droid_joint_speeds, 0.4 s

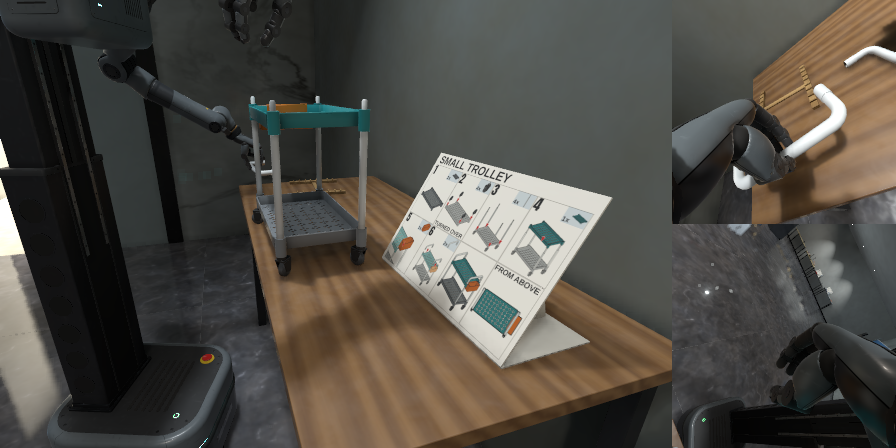R joints 113 54 -120 91 133 -108 167, 487 -260 493, -31 14 -94, -66 -74 11, 25, tips 17 26 123, 25 68 124, 6 68 124, -13 41 67. L joints -44 31 7 98 19 -23 26, 242 553 120, 1 2 -100, -88 -47 -2, 12, tips 16 -33 123, 25 -62 125, 6 -62 124, -14 -42 57. Torso joints 853. Base. Camera 643 -893 413, -4 94 -35, 100 5 0

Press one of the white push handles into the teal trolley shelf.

[-0.01, -0.01, 0.00, -0.02, 0.00, 0.00, 0.00, 0.74, 0.000, 0.000, 0.000, 0.000, 0.000, 0.000, 0.000, 0.000, 0.000, 0.000, 0.000, 0.000, -0.03, 0.13, 0.02, 0.23, 0.18, -0.24, 0.13, 1.00, 0.000, 0.000, 0.000, 0.000, 0.000, 0.000, 0.000, 0.000, 0.000, 0.000, 0.000, 0.000, 0.000, 0.000, 0.000, 0.000]
